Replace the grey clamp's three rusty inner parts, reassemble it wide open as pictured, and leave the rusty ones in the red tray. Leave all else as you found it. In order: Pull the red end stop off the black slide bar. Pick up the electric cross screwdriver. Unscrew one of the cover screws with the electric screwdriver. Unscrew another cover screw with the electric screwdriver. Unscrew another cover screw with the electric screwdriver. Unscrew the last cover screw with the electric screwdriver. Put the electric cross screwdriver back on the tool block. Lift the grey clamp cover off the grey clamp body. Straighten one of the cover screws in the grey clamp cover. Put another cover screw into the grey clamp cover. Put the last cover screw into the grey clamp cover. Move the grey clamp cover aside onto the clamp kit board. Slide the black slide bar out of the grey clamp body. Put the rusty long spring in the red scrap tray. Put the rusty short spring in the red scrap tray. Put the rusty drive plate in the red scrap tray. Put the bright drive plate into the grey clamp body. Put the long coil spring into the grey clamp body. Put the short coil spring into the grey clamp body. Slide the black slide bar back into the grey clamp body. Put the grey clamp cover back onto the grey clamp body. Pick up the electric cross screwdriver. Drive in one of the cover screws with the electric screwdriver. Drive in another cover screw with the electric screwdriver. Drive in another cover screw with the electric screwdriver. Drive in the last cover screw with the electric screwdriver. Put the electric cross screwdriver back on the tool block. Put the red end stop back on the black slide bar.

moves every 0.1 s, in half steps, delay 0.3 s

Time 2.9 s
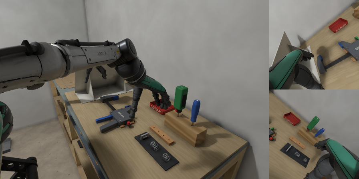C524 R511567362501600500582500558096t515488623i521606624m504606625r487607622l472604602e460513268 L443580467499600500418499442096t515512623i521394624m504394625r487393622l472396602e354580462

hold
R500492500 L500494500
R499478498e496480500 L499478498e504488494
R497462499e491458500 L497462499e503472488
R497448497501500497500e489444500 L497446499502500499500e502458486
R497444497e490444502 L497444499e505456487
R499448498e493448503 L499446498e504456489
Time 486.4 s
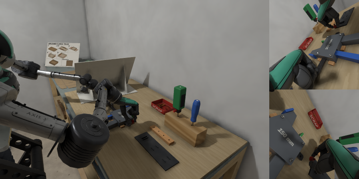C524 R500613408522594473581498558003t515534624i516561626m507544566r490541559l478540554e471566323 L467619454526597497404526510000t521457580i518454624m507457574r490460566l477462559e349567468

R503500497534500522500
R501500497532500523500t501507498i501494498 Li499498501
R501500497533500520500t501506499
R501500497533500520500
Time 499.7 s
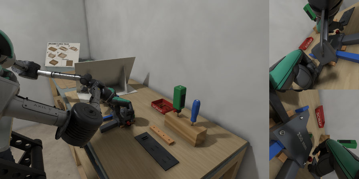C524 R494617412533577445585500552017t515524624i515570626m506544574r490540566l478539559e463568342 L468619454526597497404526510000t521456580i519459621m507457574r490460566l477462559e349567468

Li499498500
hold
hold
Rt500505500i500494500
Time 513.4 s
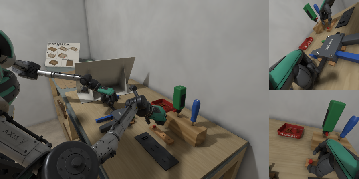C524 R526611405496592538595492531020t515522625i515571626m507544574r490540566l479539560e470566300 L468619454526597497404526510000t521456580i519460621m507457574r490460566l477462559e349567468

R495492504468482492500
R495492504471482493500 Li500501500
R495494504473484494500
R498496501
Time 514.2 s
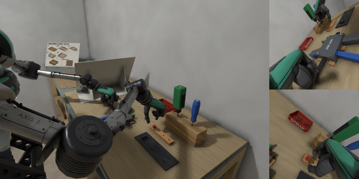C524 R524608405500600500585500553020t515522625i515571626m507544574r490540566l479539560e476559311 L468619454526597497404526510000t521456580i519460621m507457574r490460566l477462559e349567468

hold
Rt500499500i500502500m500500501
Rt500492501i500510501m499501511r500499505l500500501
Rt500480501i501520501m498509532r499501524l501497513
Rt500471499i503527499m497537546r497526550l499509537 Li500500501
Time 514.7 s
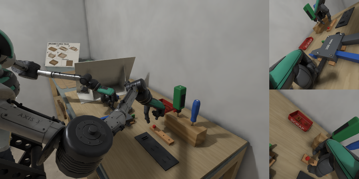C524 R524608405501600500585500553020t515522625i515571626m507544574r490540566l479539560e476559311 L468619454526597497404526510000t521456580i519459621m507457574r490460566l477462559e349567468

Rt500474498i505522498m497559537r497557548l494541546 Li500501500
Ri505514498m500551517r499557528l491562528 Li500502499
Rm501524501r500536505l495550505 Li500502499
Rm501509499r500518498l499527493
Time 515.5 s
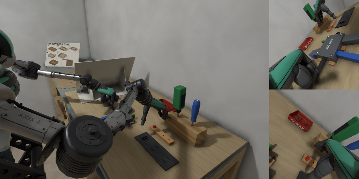C524 R524608405501600500585500553096t515488623i521605625m504603625r488601623l472599605e476559311 L468619454526597497404526510000t521456580i519461621m507457574r490460566l477462559e349567468

R510510507t500515501i500488501m500488500r500488500l500492505
R513514510t500513500i500486500m500488500r500488500
R513514510t500512500i500488500m500488500r500488500l501494503
R509508505t500513500i500488500m500488500r500488500l501492503 Li500499500
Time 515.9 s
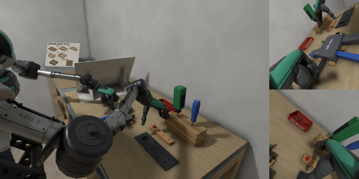C524 R524608405501600500585500553094t515494624i521602625m504603625r488603622l472603603e476559312 L468619454526597497404526510000t521456580i519461621m507457574r490460566l477462559e349567468

Rt500514500i500487500m500488500r500488500l501491503
R500500500t500511500i500488500m500488500r500488500l500490502
R500500500t500502500i500495500m500490500r500490500l500488500
Rt500501500i500496500m500495500r500495500l500490500
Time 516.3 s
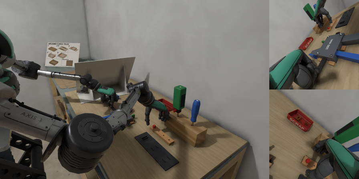C524 R527611407500600500585500553060t515510624i521585625m504587625r488587622l472593608e475560314 L468619454526597497404526510000t521456580i519461621m507457574r490460566l477462559e349567468

Rt500499500i500499500m499500500r500497500l500493499 Li500501500
Rt501511498i500493499m500499499
Rt500502500i500499500m500498500
Rt500507499i500496500m500497500
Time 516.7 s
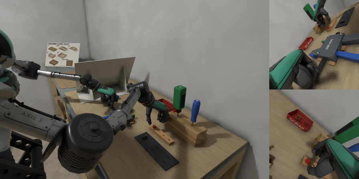C524 R527611407501600500585500553040t515519624i521575625m504574625r488574622l473578609e475560314 L468619454526597497404526510000t521456580i519460621m507457574r490460566l477462559e349567468

Rt500497501i500502501m500499501
hold
Ri500502500
Rt500498500
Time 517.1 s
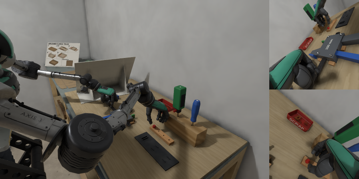C524 R527611407501600500585500553031t515525624i521570625m504572625r488573622l473575609e475560314 L468619454526597497404526510000t521456580i519461621m507457574r490460566l477462559e349567468

hold
Li500499500
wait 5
Li500501500
hold
hold
R498514501e502498499
R497528499501498502500
R499534498
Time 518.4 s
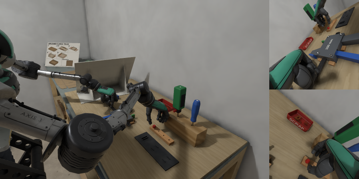C524 R527611407501600500585500553036t515521624i521572625m504572626r488573622l473575609e475560314 L468619454526597497404526510000t521456580i519461621m507457574r490460566l477462559e349567468

R499530498
R497518499
hold
Li499499500
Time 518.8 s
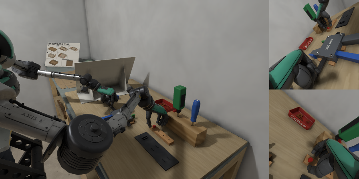C524 R527617407500600500584500554036t515521624i521572625m504572626r488573622l473575609e475561314 L468619454526597497404526510000t521456580i519461621m507457574r490460566l477462559e349567468

R500500500t500503500i500497500m500496500r500497500l500497500
Rt500505500i500495500m500494500r500495500l500495500
Rt500505500i500495500m500494500r500495500l500494500
Rt500504500i500495500m500494500r500495500l500495500
Rt500504500i500495500m500494500r500495500l500495500
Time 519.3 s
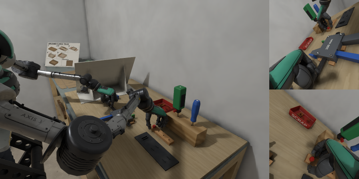C524 R527618407500600500584500554035t515522624i521571625m504571626r488572622l473574609e475562314 L468619454526597497404526510000t521456580i519460620m507457574r490460566l477462559e349567468

Rt500504500i500495500m500499499r500495500l500495500
Rt500504500i500494500m500499499r500495500l500496500 Li500501500
Rt500504500i500494500r500495500l500496500
Rt499504500i500496500r500495500l500496500
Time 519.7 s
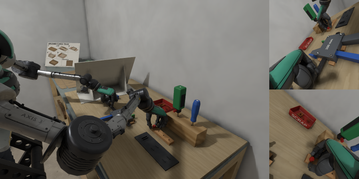C524 R527618407500600500584500554022t515527624i521565626m504565626r488565622l472567609e475562314 L468619454526597497404526510000t521456580i519460620m507457574r490460566l477462559e349567468

Rt499504500i500500499r500495500l500496500
Rt500505500r500495500l500496500
Rt500503499i500495499m500499500r500498500
Rt501509497i499491498m500497499 Li499499500
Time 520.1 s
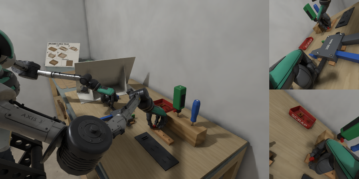C524 R527618407500600500584500554015t515532624i521560626m504564625r488559622l472562609e475562315 L468619454526597497404526510000t521456580i519461621m507457574r490460566l477462559e349567468

Rt501509497i499490498
Rt501507498i499492498
Rt501507498i499491498m500499500r500499500l500499500 Li499499501
hold
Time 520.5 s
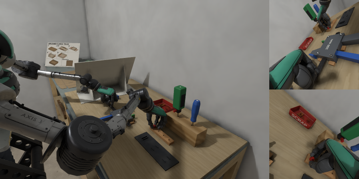C524 R526618407500600500584500554012t515535624i521560626m504563625r488555622l472558609e475562314 L468619454526597497404526510000t521456580i519461621m507457574r490460566l477462559e349567468

hold
hold
R499492498t502510497i500491497m500499500
R499482498t502512496i500490496m500499499 Li499499500
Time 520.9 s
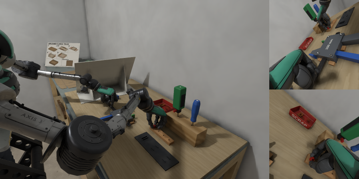C524 R526618407500600500584500554010t515535624i521559626m504561625r488554622l472557609e475562315 L468619454526597497404526510000t521456580i519460621m507457574r490460566l477462559e349567468

R502476499t502513495i499488495m500498499 Li499498500
R500472500t501512496i499488496 Li499497501
R486472502t500505499i500496499r500499500l500499500
R468470506t501506498i500495498
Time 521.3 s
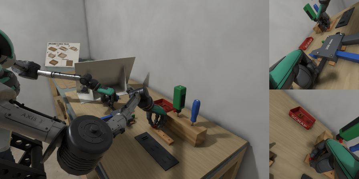C524 R526616407500600500584500554001t516541622i521555625m504560624r488554622l472557609e475561314 L468619454526597497404526510000t521456580i519460621m507457574r490460566l477462559e349567468

R441480511t500496503i500499501m500498502r500497500l500496500 Li499499500
R417492515t500497503i500498501 Li499500500
R403498517500502500500t500499502i500497501m500497501
R400498516t500503501m500495500e492512501 Li500501500
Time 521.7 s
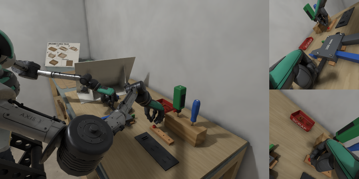C524 R522610407500600500584500554000t515544622i521553624m504559624r488553622l472556609e475560313 L468619454526597497404526510000t521456580i518458622m507457574r490460566l477462559e349567468

R422500513t500503500m500494500
R463500506t500503499i499497499m500499500
R490502502t501508497i499495498m500499499
Rt501505498i500497498m500501499
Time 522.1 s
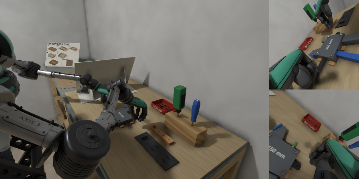C524 R502610411501600501585499553000t515541625i521552626m504554626r488551622l472553609e474563312 L468619454526597497404526510000t521456580i518459622m507457574r490460566l477462559e349567468

R500500500t501506498i500496498m500499499 L500500500
hold
R512500497t501502499i499498499m500502500r500502500l500503501
R531500495501500497500t501491501i500508501m500510501r500509500l499509501
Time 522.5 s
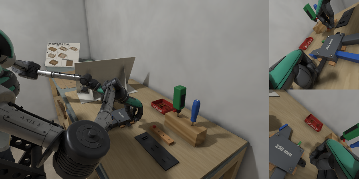C524 R500610411500600500585500553000t514543624i521552626m504553625r488551622l472553609e473564313 L468619454526597497404526510000t521456580i518459622m507457574r490460566l477462559e349567468

R547502492503500497500t501481501i500515501m500514501r500519500l500517501
R553502492503500497500t500480500i500516500m500514500r500515500l501518500 Li499499500
R555502491503500497500i500513499m500511500r500510500
R557502490503500497500r500506500l501506499
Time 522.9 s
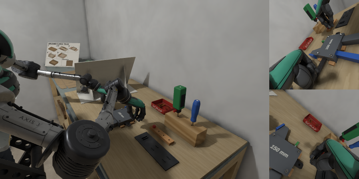C524 R504610411501600501585499553004t515539625i521556626m504559625r488557622l471559610e474563312 L468619454526597497404526510000t521456580i518459622m507457574r490460566l477462559e349567468

R557502490503500497500
R558502492t500499500
R553502492500500496500 Li499500500
R547502492502500495500 Li500501500
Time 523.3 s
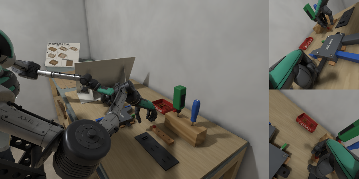C524 R516611409503600502585496553035t515522624i521572625m504572625r488572622l473574609e474562311 L468619454526597497404526510000t521456580i518459621m507457574r490460566l477462559e349567468

R531500495
R514500496
hold
hold
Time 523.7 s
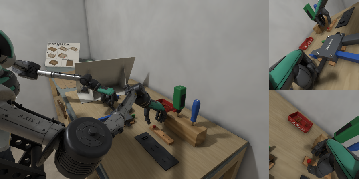C524 R526611407506600503585493553036t515522624i521573625m504573625r488573622l473575609e475561312 L468619454526597497404526510000t521456580i518459622m507457574r490460566l477462559e349567468

hold
R498512501
R498522501 Li499499500
R496528502
R498524501
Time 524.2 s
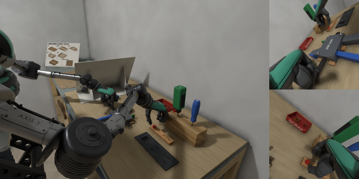C524 R527611407506600504584493553036t515522624i521573625m504573625r488573622l473575609e475561312 L468619454526597497404526510000t521456580i518459622m507457574r490460566l477462559e349567468

R498522501
R498518501e501500502
hold
hold
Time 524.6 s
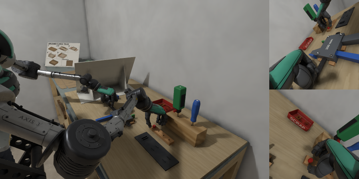C524 R527616407506600504584493553036t515522624i521573625m504573625r488573622l473575609e474563312 L468619454526597497404526510000t521456580i518459621m507457574r490460566l477462559e349567468

hold
Rt500505500i500495500m500495500r500495500l500495500
R500500500 Li500501500
Rt500505500i500495500m500495500r500495500l500495500
Rt500504500i500495500m500495500r500494500l500495500
